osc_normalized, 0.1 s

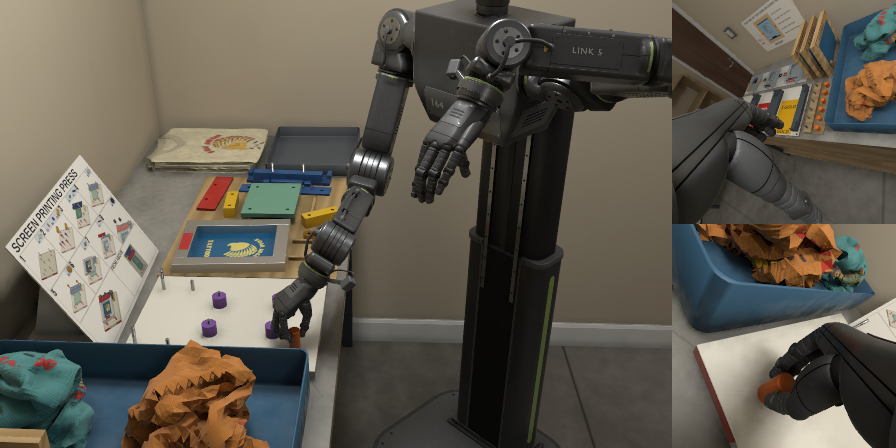R 536 -43 53, 0 0 -100, 97 -25 0, 14, tips 12 23 105, 19 48 106, 5 52 105, -9 36 47, -18 35 43. L 501 286 492, 0 0 -100, -100 0 0, 81, tips 13 10 103, 18 -89 104, 3 -90 105, -11 -90 102, -24 -88 86. Base. Camera 1245 927 962, -57 -67 -48, -76 65 -2

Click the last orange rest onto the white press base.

[0.002, 0.000, -0.011, 0.000, 0.000, 0.000, 1.00, 0.011, 0.049, -0.037, -0.003, -0.027, -0.015, -0.004, -0.027, -0.016, 0.000, 0.000, 0.000, 0.000, 0.000, 0.000, 0.000, 0.000, 0.000, 0.000, 0.000, 0.000, -1.00, 0.000, 0.000, 0.000, 0.000, 0.000, 0.000, 0.000, 0.000, 0.000, 0.000, 0.000, 0.000, 0.000, 0.000, 0.000, 0.000, 0.000, 0.000]
